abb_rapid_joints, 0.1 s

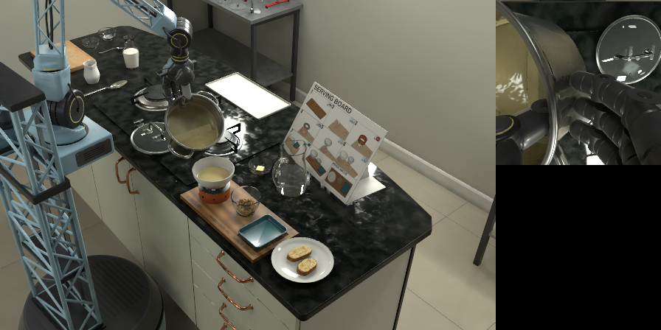R joints -29 3 -62 131 15 52 -121, 435 -174 289, 3 16 -99, 17 97 16, 2, tips 0 -20 175, 30 0 176, 0 5 176, -30 1 174. Torso joints 592. Base. Camera -680 -1660 1367, 56 57 -60, 71 -70 0
MoveAbsJ [-29.4,3.1,-61.6,131.0,14.5,51.6,-121.5], vmax, fine, tool0;
g_MoveTo 1.5;
Set_thumb [0.0,-20.0,175.0];
Set_index [30.3,0.0,175.5];
Set_middle [0.0,4.8,176.4];
Set_ring [-30.3,1.1,174.1];
Set_torso [592.0];
Set_base [0.0,0.0,0.0];

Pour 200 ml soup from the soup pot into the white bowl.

MoveAbsJ [-44.1,-0.6,-64.5,133.9,-3.1,45.5,-98.1], vmax, fine, tool0;
g_MoveTo 0.0;
Set_thumb [0.0,2.7,163.3];
Set_index [30.3,-8.1,171.3];
Set_middle [0.0,-7.1,171.1];
Set_ring [-30.3,-3.2,172.0];
